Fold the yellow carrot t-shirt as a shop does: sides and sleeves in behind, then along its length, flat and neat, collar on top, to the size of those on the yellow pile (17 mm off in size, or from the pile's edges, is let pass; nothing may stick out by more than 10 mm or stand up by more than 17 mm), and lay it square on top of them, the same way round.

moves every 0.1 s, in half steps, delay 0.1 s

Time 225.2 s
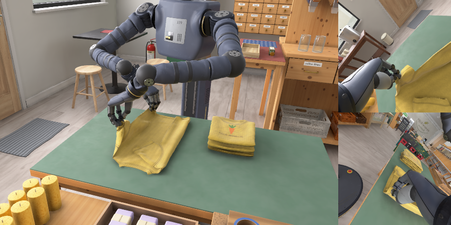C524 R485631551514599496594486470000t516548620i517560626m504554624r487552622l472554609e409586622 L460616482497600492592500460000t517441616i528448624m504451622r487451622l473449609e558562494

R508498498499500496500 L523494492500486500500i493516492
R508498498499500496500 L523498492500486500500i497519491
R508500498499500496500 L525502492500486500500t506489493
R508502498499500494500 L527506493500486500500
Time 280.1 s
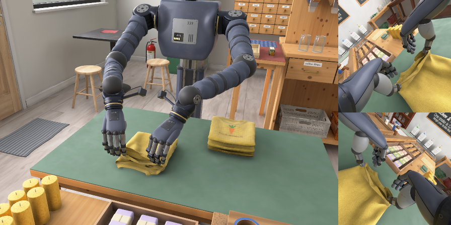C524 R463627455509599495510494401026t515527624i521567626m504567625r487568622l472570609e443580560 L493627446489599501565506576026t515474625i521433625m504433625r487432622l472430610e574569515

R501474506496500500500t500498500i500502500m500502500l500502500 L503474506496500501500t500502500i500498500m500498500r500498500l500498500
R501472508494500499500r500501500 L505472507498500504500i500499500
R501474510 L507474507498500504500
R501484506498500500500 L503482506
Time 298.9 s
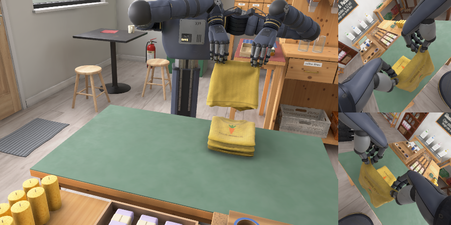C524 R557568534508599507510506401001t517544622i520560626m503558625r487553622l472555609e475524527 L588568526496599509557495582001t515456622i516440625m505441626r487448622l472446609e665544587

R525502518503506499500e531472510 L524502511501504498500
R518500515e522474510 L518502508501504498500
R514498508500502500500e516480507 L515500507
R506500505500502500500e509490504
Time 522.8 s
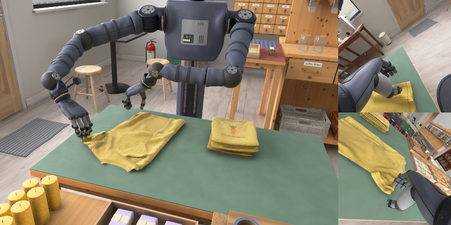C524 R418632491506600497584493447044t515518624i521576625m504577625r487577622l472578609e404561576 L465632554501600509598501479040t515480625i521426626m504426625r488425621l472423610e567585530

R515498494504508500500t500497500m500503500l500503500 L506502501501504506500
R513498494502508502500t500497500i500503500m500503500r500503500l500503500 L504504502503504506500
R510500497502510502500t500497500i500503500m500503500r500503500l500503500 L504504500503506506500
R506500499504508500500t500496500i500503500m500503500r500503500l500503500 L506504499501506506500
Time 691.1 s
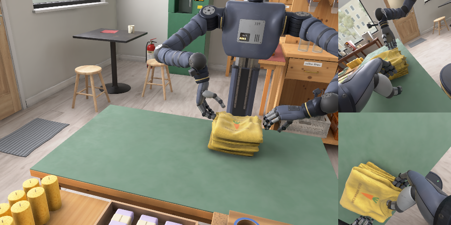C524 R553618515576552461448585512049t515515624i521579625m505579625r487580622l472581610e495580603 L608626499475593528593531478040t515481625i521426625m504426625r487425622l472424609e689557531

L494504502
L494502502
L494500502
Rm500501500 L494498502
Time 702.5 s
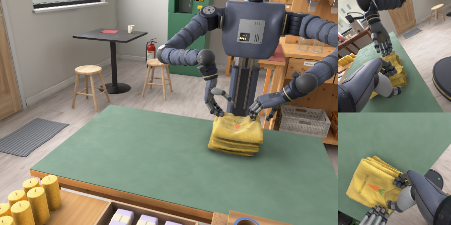C524 R561613512576552461448585512049t515515624i521579625m504579625r487580622l472581610e499579597 L598620509495597523597510477040t515481625i521426625m504426626r487425621l472424609e684545528

R499508503 L503508501
R499508503 L503508501
R499508503 L502508499
R498506501 L502508499
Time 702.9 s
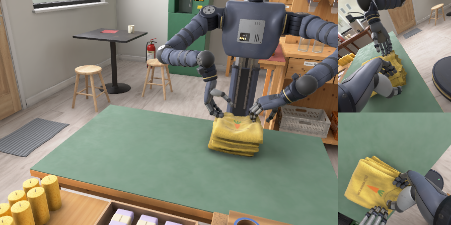C524 R561615512576552460449585512049t515515624i521579625m504579625r487580622l472581610e498580597 L598621509495597523597510477040t515481625i521426625m504426626r487425621l472424609e684546528

R500506500 L500508500
Lr500501500
hold
hold
R499490498i500501500 L502492499
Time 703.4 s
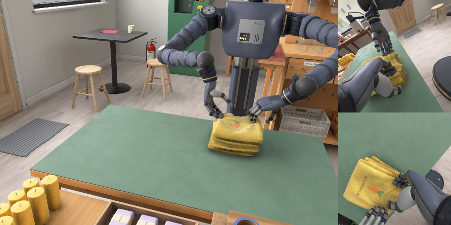C524 R561616513576552460448585512049t515515624i521579625m504579625r487580621l472581610e499580598 L598622509495597523597511477040t515481625i521426625m504426625r487425621l472424609e684546528

R499478498 L501480497m500500499
R499474496 L499474496
R498476492 L498476494
R497480490 L497482490m500500501
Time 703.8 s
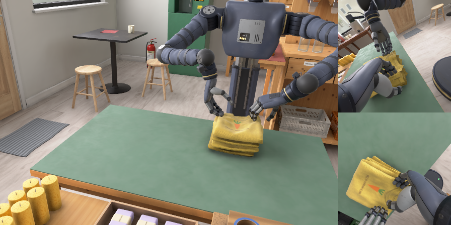C524 R560612512576552461448585512050t515515624i521580625m504579625r487580621l472581610e498579597 L598619508495597522597510477040t515481625i521426625m504426625r487425621l472424609e684544528

R496486489 L496486487
R496490480e503486484 L493488483496498501500
R495492472 L489492478494496502500
R496492461 L484494471492496502500
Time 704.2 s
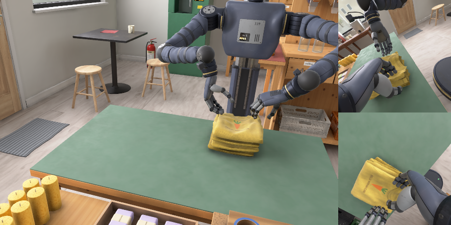C524 R560609509576552461448585512050t515515624i521580625m504579625r487580621l472581610e499577594 L597616506494597522597510478040t515481625i521426625m504426626r487425621l472424609e683543527

R497496457 L481496466492494502500
R495496459 L483496468492494501500
R495498466 L485500473494496500500
R495504477 L491504478496498501500
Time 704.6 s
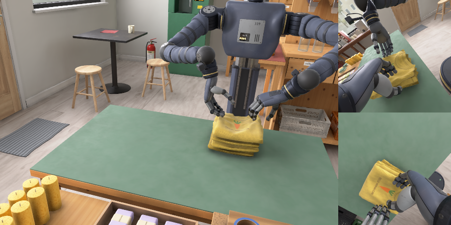C524 R559608500576552461449585512050t515515624i521580625m504579625r487580621l472581610e503575588 L593615499492598516598511481040t515481625i521426625m504426626r487425621l472424609e680543527

R496510487 L495512485498498501500
R498518492 L498518488
R496522495 L501520491
R497520497 L503520495
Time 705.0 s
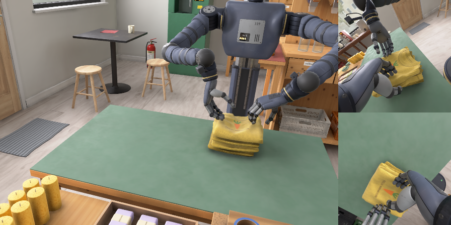C524 R558610497576552461449585512050t515515624i521580625m504579625r487580621l472581610e505575586 L592617495492599514598510482040t515481625i521426625m504426626r487425621l472424609e677545526

R497518499 L502518499
R496518501 L502516499
R495516504 L504516499
R497512503 L504512499
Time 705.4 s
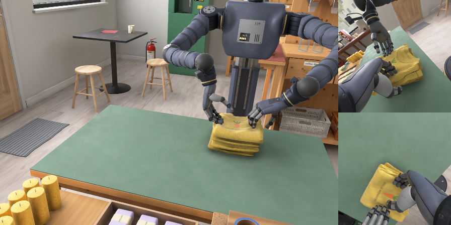C524 R557614496576552461449585512050t515515624i521580625m504579625r487580621l472581610e506576587 L593621494492599514598510482040t515481625i521426625m504426626r487425621l472424609e676548526

R498508501 L502508499
R497500499 L502502499
R499492496m500503500 L501494497m500500499
R498482494m500503501 L500484494
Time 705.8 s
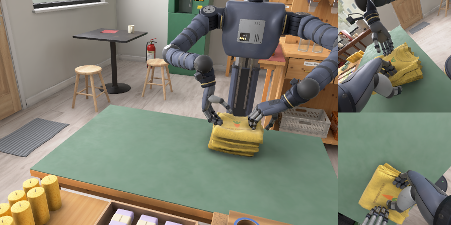C524 R557615497576552460449585512049t515515624i521579625m504577625r488579621l472581610e505577587 L593622494492599514598511482041t515481625i521426625m504425626r487425621l472424609e676549526

R498474492m500503501 L499474492
R497472490 L497472490
R496476489m500499500 L496478489m500500501
R496484480 L493486483498498501500
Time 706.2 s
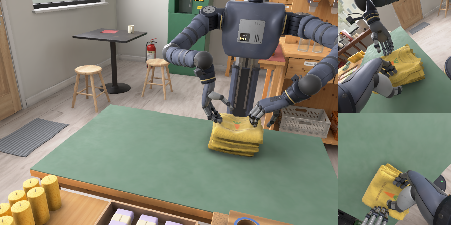C524 R556611495576552461448585512051t515515624i521580625m504581626r487580621l472581610e506575586 L593618492492599514598510482041t515481625i521426625m504425625r487425621l472424609e676546526

R495492472 L492490475494496502500
R495494464 L490494468494496502500
R493494458 L488496462494494500500
R495496459 L486498464494494500500
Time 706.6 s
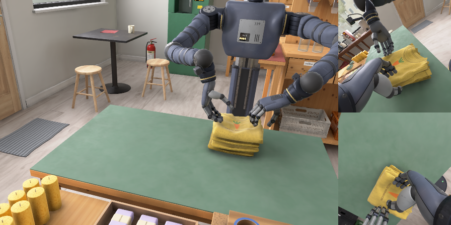C524 R555608489576552461449585512050t515515624i521580625m504580626r487580621l472581610e509572582 L591615487491599511598511484041t515481625i521426625m504425626r487425621l472424609e673546526

R495498466 L488498470494496500500
R496504476 L493504477496498501500
R497510484 L497510484
R499516492 L499518490
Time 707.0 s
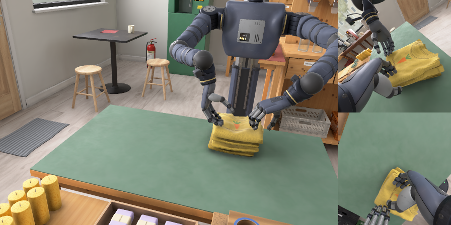C524 R554608482576552461449585512050t515515624i521580625m504579626r487580621l472581610e514569576 L589615480490599507599510487041t515481625i521426625m504425626r487425621l472424609e667547525

R498520494 L499522492
R497520499e502500499 L501520496
R500516500 L501516497
R500514500 L502514499
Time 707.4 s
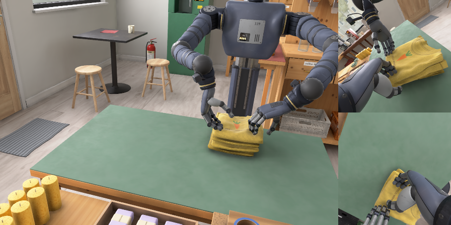C524 R553612480576552461449585512050t515515624i521580625m504579626r487580621l472581610e516570576 L588619478490599507599511487041t515481625i521426625m504425626r487425621l472424609e664550525

R500516500 L500514500
R498514501 L500514500
R498514501 L500514500
L500510500
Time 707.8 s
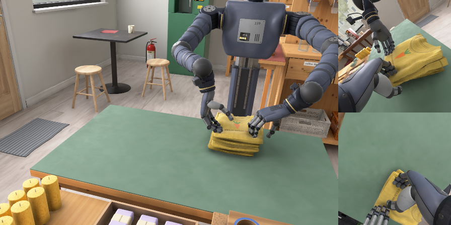C524 R553615480576552461448585512049t515515624i521580625m504579625r488580621l472581610e516570576 L589622478490599507599511487041t515481625i521426625m504425626r487425621l472424609e663552526

Rm500503500
Li500499500
Rm500504500
Rm500505500
R500498500 L502498499
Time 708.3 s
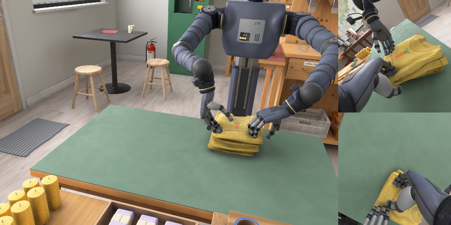C524 R553615480576552460448585512048t515515624i521579625m504577625r488579621l472581610e517570576 L589623478490599506599511487041t515481625i521426625m504425625r487425621l472424609e663553526

R500492500m500505501 L502492499
R500486500m499505501 L500486500m500501500r500499500
R501482502r500501500 L501482502
R499478504 L503478503r500500501
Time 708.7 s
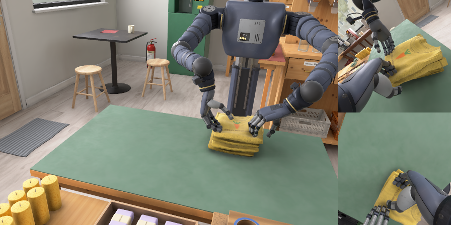C524 R553614480576552461448585512050t515515624i521580625m504581625r488580621l472581610e516570576 L589621478490599507599511487041t515481625i521425625m504425626r487425621l472424609e664551526

R499478504500500500500m501500500 L503478503r500501500
R498478507m501498500 L507482502501500504500r500501500
R495482510m500497500r500499500 L511488503502502508500
R489484518 L523492501506504513500
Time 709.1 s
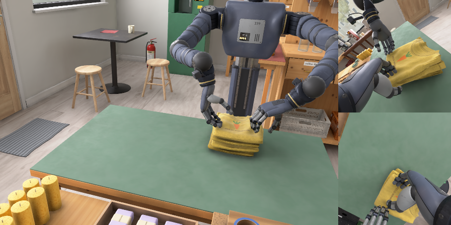C524 R553609481576552461448585512051t515515624i521580625m504582626r488580621l472581610e514569576 L589617479489599507598512487041t515481625i521425625m504426625r487425622l472424609e667549525

R482484529 L534494502507508517500
R474486538 L542494499508508518500
R471490541 L544494498507506517500
R472496538 L540498502506506513500
